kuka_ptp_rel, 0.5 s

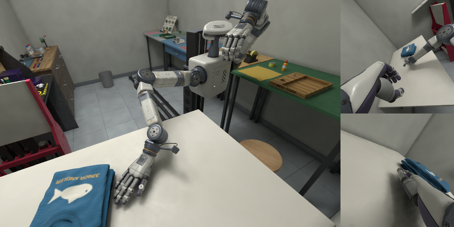R joints 14 106 -39 82 46 -44 95, 427 -819 762, 22 -29 -93, 25 -91 34, 30, tips 55 104 74, 27 143 97, 5 153 102, -18 144 99, -40 123 85. L joints 148 -14 -101 53 -19 55 165, 370 -306 1143, 5 -25 -97, -13 96 -25, 22, tips 15 -28 124, 21 -66 125, 4 -65 125, -13 -67 121, -28 -68 109. Torso joints 429. Base. Camera 777 -917 1362, -66 48 -58, 61 79 -5

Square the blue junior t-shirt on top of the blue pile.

R: PTP_REL {A1 0.17, A2 0.23, A3 -1.08, A4 -1.28, A5 0.79, A6 2.08, A7 -0.96}
R: GRIP(29.3)
R: SET_ring({ring_x -0.1, ring_y -0.7, ring_z 0.7})
L: PTP_REL {A1 -0.01, A2 -0.03, A3 0.00, A4 -0.05, A5 0.00, A6 0.02, A7 0.00}
L: GRIP(22.9)
